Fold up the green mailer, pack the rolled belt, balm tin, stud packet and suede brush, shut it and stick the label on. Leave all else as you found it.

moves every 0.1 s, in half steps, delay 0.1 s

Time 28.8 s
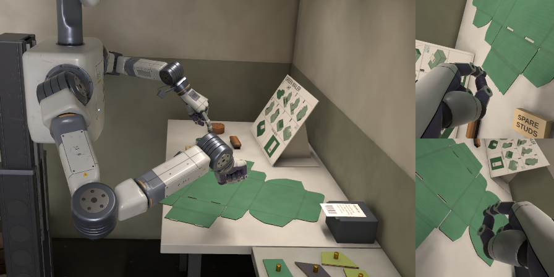C520 R523656560523597513524482595000t532578594i529610622m505540564r490538559l478538555e446633484 L500654698513594532414495551000t533422594i529390621m505460564r490463559l479463554e407609744

R486506491496498507500e497498497
R493502496
hold
hold
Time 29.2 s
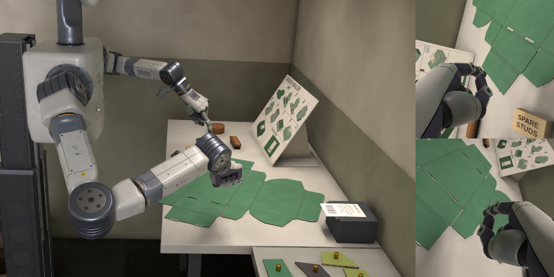C520 R520657558517598510523486596000t532578594i529610622m505540564r490538559l478538555e445633483 L500654698513594532414495551000t533422594i529390621m505460564r490463559l479463554e407609744

hold
R500542500 L500542500
R500586500 L500584500
R500612500499500502500 L498610499
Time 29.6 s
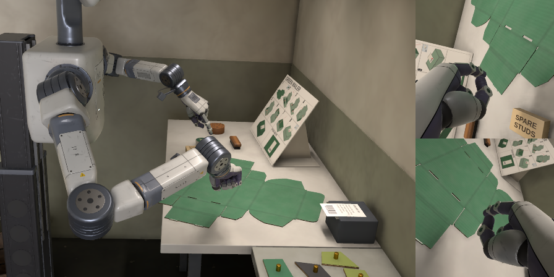C520 R520662558517598510523486596000t532578594i529610622m505540564r490538559l478538555e444633483 L499659698513594532414495551000t533422594i529390621m505460564r490463559l479463554e406610744

R501602498 L500602500500502500500
R500566500 L498566499
L498526499
hold
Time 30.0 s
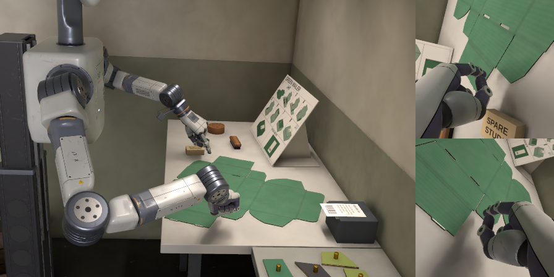C520 R520680558516598510523486596000t532578594i529610622m505540564r490538559l478538554e441640486 L500676698513594532415495552000t533422594i529390621m505460564r490463559l479463554e404621740

hold
R500500500
R502508501 L502508501
R502524504 L502524504
R502534504 L502534504
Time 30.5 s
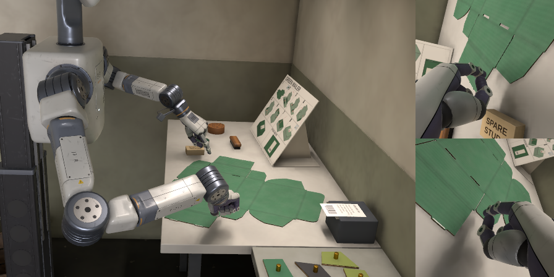C520 R520680558517598510523486596000t532578594i529610622m505540564r490538559l478538555e440640486 L499676698513594532415495552000t533422594i529390621m505460564r490463559l479463554e404622740

R502534504 L502534504
R502528501 L503528503
R502520501 L502520501
R500512500 L500512500
